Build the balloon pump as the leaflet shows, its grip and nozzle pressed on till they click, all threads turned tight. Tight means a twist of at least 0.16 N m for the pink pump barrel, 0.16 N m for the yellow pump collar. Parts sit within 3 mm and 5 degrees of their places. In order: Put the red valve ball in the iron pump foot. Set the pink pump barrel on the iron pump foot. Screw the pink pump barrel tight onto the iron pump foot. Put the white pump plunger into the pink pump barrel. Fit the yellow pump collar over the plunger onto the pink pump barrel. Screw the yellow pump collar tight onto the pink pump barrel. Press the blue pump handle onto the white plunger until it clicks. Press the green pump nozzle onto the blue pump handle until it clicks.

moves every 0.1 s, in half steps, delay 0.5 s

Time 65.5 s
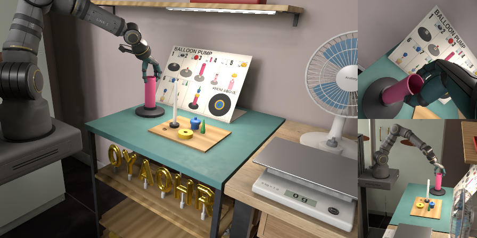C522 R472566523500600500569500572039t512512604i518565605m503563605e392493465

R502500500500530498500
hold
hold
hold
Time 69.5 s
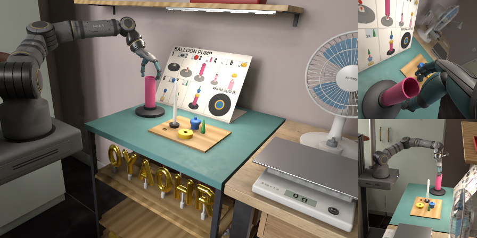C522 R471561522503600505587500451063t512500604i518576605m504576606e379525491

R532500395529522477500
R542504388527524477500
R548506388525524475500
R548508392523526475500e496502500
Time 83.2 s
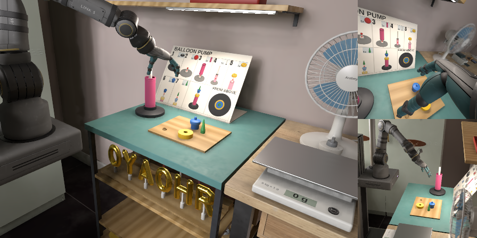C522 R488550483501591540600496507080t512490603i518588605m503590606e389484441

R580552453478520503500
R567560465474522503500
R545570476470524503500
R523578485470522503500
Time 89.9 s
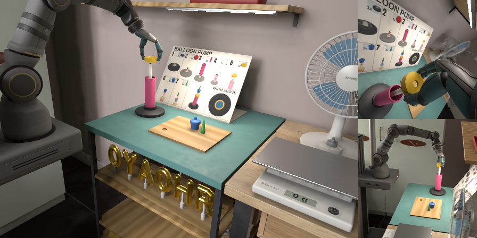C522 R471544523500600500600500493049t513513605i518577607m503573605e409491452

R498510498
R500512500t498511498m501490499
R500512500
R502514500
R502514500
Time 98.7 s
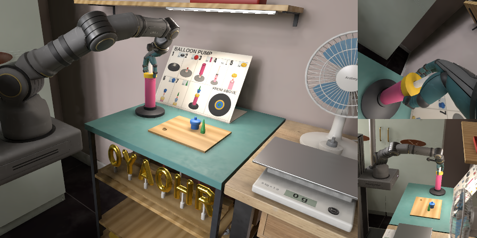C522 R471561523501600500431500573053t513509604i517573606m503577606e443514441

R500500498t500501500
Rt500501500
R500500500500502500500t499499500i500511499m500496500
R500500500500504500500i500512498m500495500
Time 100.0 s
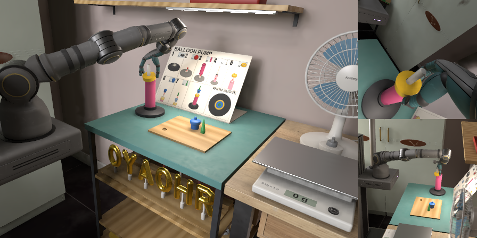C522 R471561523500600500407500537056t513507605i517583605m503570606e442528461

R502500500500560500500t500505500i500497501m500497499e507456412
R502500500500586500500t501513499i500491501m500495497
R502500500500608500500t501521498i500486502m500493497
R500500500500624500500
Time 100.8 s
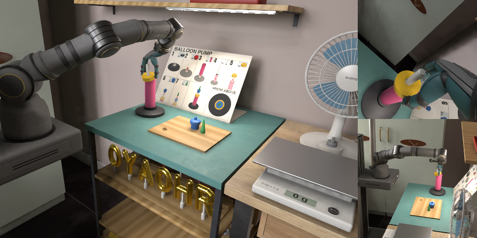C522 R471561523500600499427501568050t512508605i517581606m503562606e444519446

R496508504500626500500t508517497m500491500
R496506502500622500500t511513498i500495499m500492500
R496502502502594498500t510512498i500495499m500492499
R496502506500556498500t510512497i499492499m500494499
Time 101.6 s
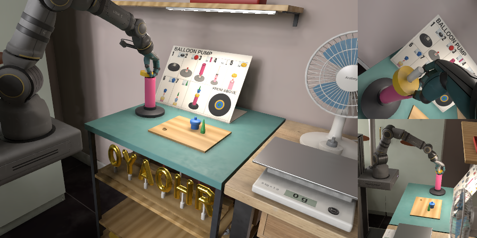C522 R472561523499600499565502576009t504530601i518561604m504543603e413489442

R500500502i500494499
Ri500493499m500493498
R500502504t509515495
Ri500492498m499492496
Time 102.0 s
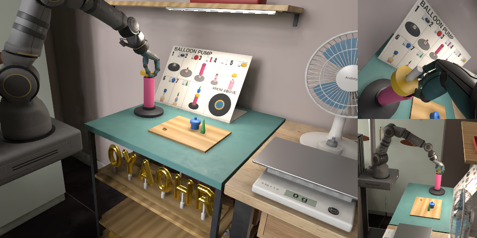C522 R472561522499600500582500558003t505532601i517557604m503540604e409489445

Rt508515495m499492496
R498500506t507512497i500496499m498494497
R500496504t506493503i500510503m497510502
R502488500500500500500t505468504i500525503m498532503
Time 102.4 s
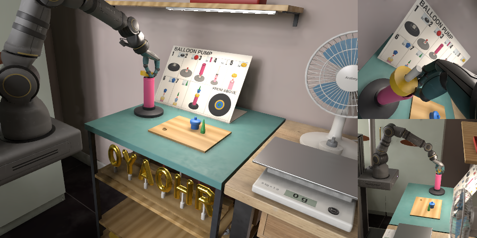C522 R472561522500600500582500558002t506533602i517556604m505540605e409488445

R504482498t505460501i500530500m499547500
R502476500t506461496i500524497m500544497
R502474500t503479496m500524496
R502476500t502492498m500508498
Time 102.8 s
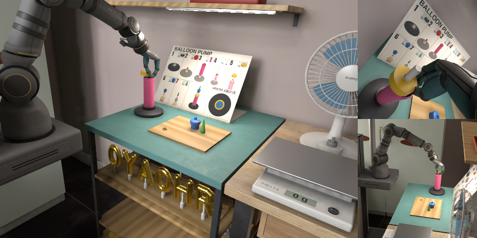C522 R472561522500600500582500558001t507533602i518554604m506540606e409488445

Rt501500500
Rt500502501m500499500
R500498500
hold
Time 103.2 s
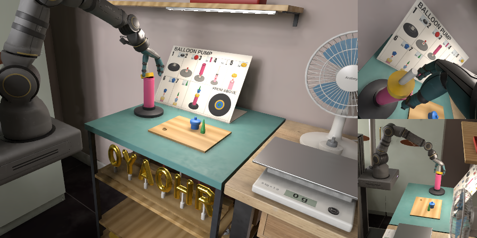C522 R473558522499600500582500558072t511497605i518583606m503581607e408488444

hold
hold
hold
hold
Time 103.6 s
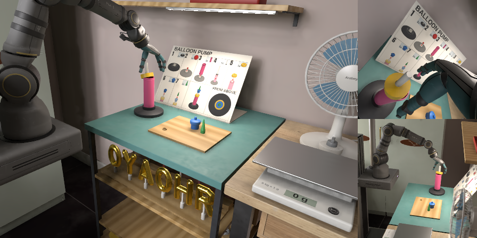C522 R473555522500600500582500558080t513490603i518588604m503589605e407488444

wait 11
R496502504494498496500t500506501i500493501m500495500
R492506510486496491500
R483510517479494483500t500505501m500495500
R479512523473492479500i500498500m500495500
R475512525469490475500t500502500
R477514523469490477500t500500501i500499500m500499500
R481514519475492479500t500506501i500494501m500498500
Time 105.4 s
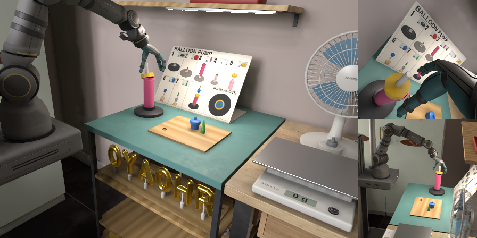C522 R472555522500600499582500558080t513491604i518586605m503588605e407488444

R487516514481494483500t500501499i501500500m500499500
R496518506488496490500t500504500i500497500m500497500
R500518498t500497499i500503499m500501500
R502514496t500498499m500501500
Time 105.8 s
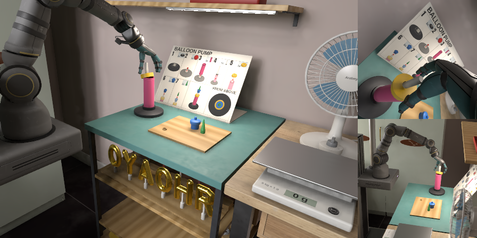C522 R469557525512598485579500562072t513497605i518581605m503581605e407489448

Ri500503500
hold
hold
R502496496t500503500i500497500m500497500
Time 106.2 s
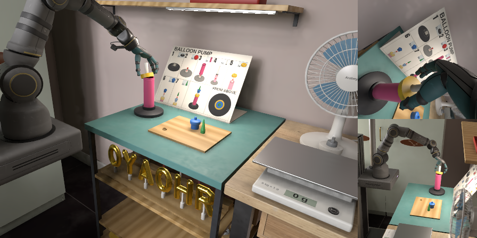C522 R467560527523593473576500565066t513500605i518578606m503580605e408490453

R502494494t500506500i500495500m500495500
R502494494m500495500
Rt499506500i500495500m500495500
Rt499506500i500495500m500495500
Rt500506500i500495500m500495500
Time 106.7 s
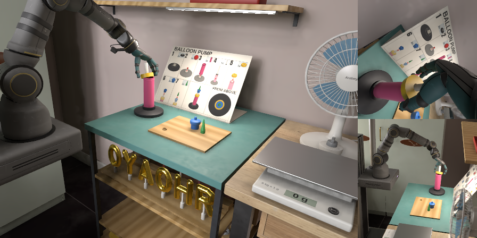C522 R467562527524593472576500565070t513498604i518581605m503581605e408491453

Rt500505500i500495500m500495500
Rt500499500i500495500m500495500
Rt500501500i500499500m500499500
Rt500507500i500497500
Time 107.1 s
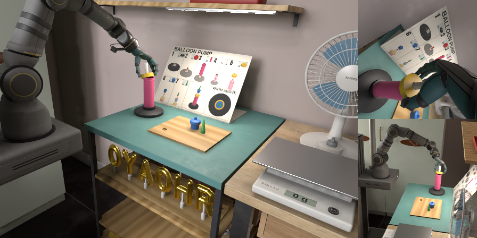C522 R467561526524593472576500565059t513504604i518576605m503575605e407490452

Rt501514500i500495500m500498500
Rt501516499i500492500m500496500
Rm500496499
Ri499490499m500494499
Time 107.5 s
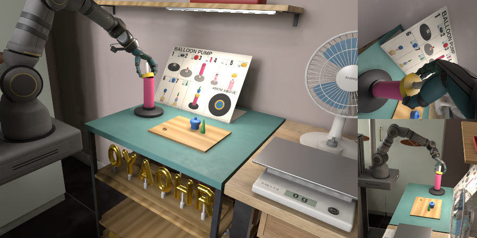C522 R467561526524593472576500565051t513507604i518571605m503570605e407490452

hold
hold
R502496498506500504500
R504492496514500511500
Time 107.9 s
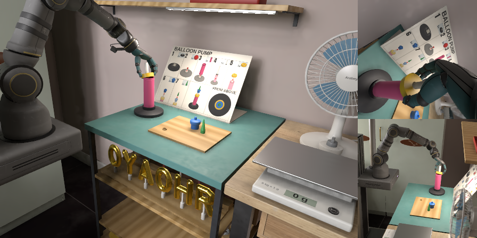C522 R467561526524593472576500565049t513509605i518571606m503571605e407490452

R504488496519500517500
R506486494523500523500
R506486494525496525500
R508486492525492523500
R508488490525484521500
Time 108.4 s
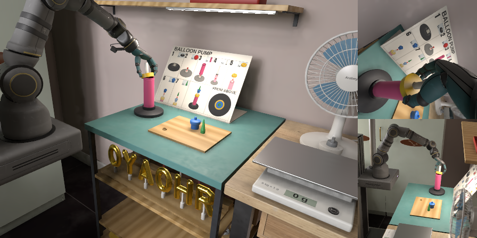C522 R467561526523593473576500565048t513509605i518570605m503570605e407490452

R510490488521478519500
R513492486513468515500
R512496488506460508500
R510498492504458502500
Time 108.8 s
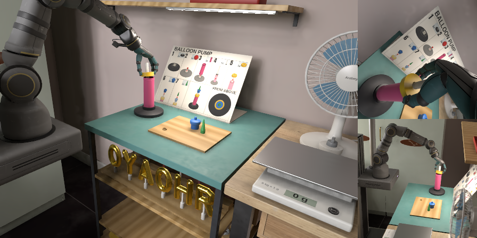C522 R467559525513598483576501565048t513509605i518570605m503570605e407489448

R506500494502464500500
R504500496502476500500
hold
hold
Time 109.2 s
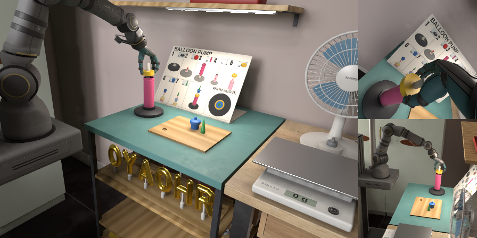C522 R469557524501600499567500574048t513509605i518570605m503570605e408488443

hold
Rt500515498m501495499
hold
hold
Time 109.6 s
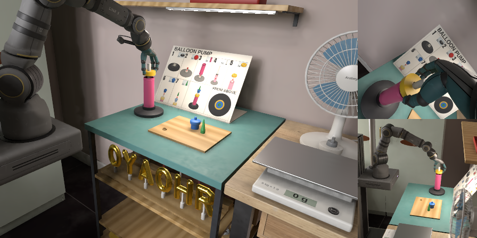C522 R470557523500600500549500587048t513509605i518570605m503570605e412489440

R500500500
R500502498
hold
hold
hold
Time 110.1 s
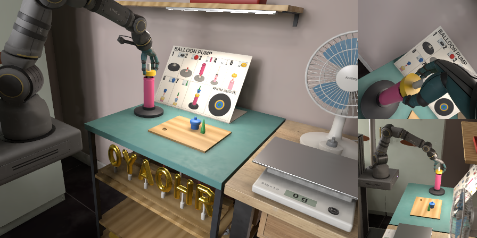C522 R470557523500600500548500588048t513509605i518570605m503570605e412489440

R500500500498486500500
R500500500498470500500
R500502500500444500500e555524476
R502500498502422500500
R502498498502404500500
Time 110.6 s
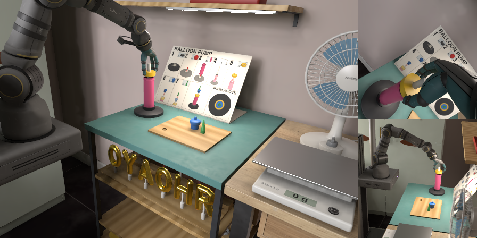C522 R470558522500600500548500588049t512509605i518570605m503570605e412489440

R502498498502394500500
R502500498502388500500
R502502498500386500500
R502502498500388500500
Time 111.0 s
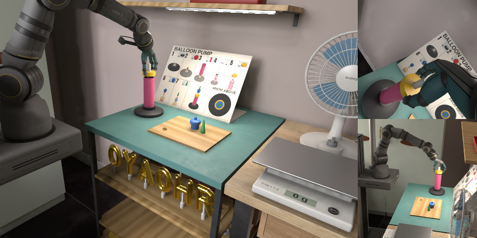C522 R470558522500600499533501594049t512509605i518570605m503570605e416490438

R502504498500390502500
R502504496500398502500
R502504496500412500500
R500502498498442500500
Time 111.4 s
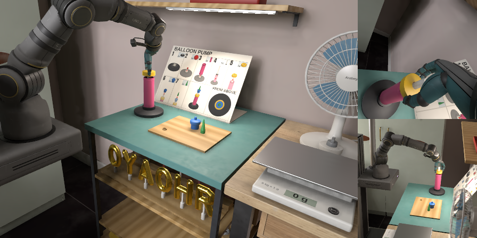C522 R470558522501600500473500596049t512509605i518570605m503570605e433501436

hold
hold
hold
hold
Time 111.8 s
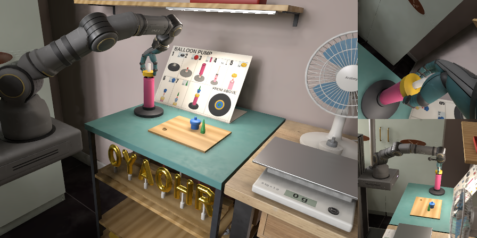C522 R470558522500600501419499558048t512509605i518570605m503570605e443517450

hold
hold
R498498500
R498496500
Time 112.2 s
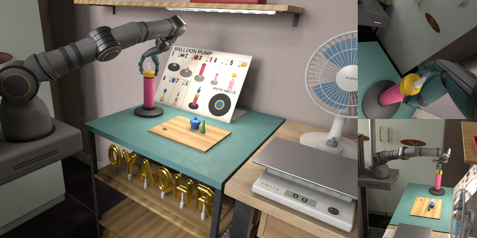C522 R470559522500600500407500536048t512509605i518570605m503570605e442525460

hold
R500498500
R500500500500498500500
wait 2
R502500500
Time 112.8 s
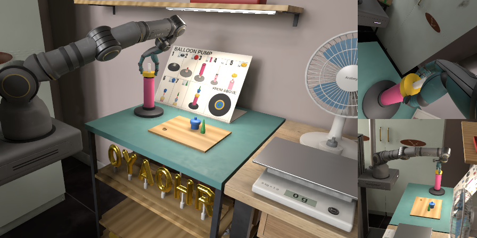C522 R470558522500600500407500536048t512509605i518570605m503570605e442525460

R502504502
R502510502
R500512502
R500512500
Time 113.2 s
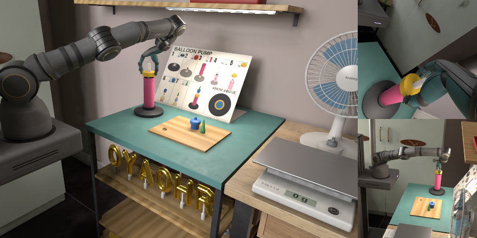C522 R470558522500600500406500535048t512509605i518570605m503570605e442525461

R500512500
R500510498
hold
R502498500
